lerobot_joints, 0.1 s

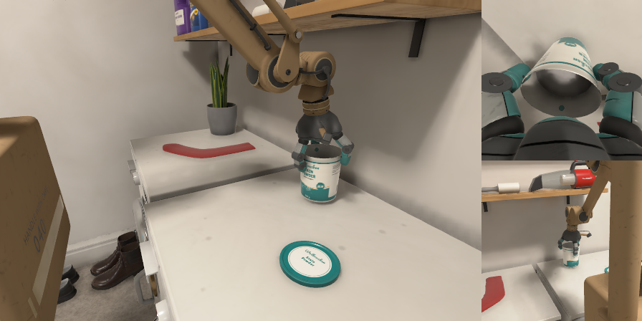R joints 3 69 133 1 78 -123, 764 -38 970, 21 0 -98, -49 87 -11, 95, tips 0 -58 119, 50 29 120, -50 29 120. Torso joints 288. Camera 309 -513 1218, 40 83 -38, 90 -44 -2
{"j1.pos": 3.1, "j2.pos": 69.4, "j3.pos": 132.9, "j4.pos": 0.6, "j5.pos": 77.6, "j6.pos": -123.3, "grip.pos": 71, "thumb_x.pos": 0.0, "thumb_y.pos": -58.1, "thumb_z.pos": 119.4, "index_x.pos": 49.7, "index_y.pos": 28.7, "index_z.pos": 119.7, "middle_x.pos": -50.3, "middle_y.pos": 29.0, "middle_z.pos": 119.7, "t1.pos": 287.9}

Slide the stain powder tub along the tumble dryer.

{"j1.pos": 2.8, "j2.pos": 73.5, "j3.pos": 128.1, "j4.pos": 0.4, "j5.pos": 76.9, "j6.pos": -123.0, "grip.pos": 60, "thumb_x.pos": 0.0, "thumb_y.pos": -40.7, "thumb_z.pos": 117.5, "index_x.pos": 28.0, "index_y.pos": 15.5, "index_z.pos": 114.7, "middle_x.pos": -27.0, "middle_y.pos": 15.5, "middle_z.pos": 114.6, "t1.pos": 288.0}
